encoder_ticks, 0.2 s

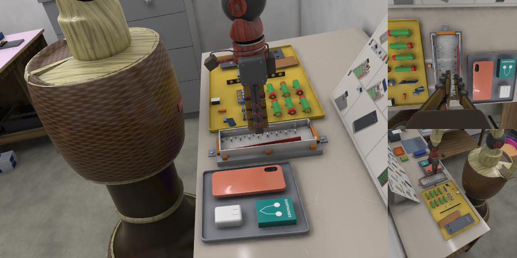R joints 24 18 33 114 -7 13 -21, 418 -180 841, 1 -4 -100, 7 -100 4, 8. Torso joints 255. Camera 435 -823 1314, -20 79 -58, 98 11 -19
2318,2251,2423,3347,1963,2201,1812,8,255

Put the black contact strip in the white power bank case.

2229,2217,2438,3375,1954,2197,1909,15,255
